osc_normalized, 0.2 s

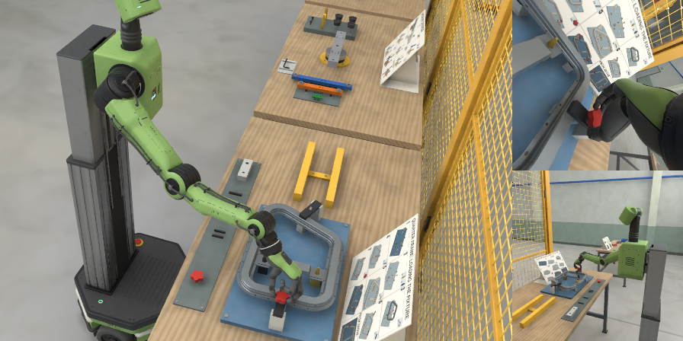R 715 -452 97, -1 -43 -90, 100 -3 0, 36, tips 15 20 124, 24 74 125, 6 69 125, -10 40 66. Base. Camera 824 -1492 1403, -17 76 -63, 96 28 8

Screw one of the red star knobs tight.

[0.000, 0.000, 0.000, 0.000, 0.000, 0.000, 0.31, -0.001, 0.030, 0.001, 0.002, -0.014, 0.001, 0.000, 0.006, 0.001, 0.000, 0.000, 0.000, 0.000, 0.000, 0.000]
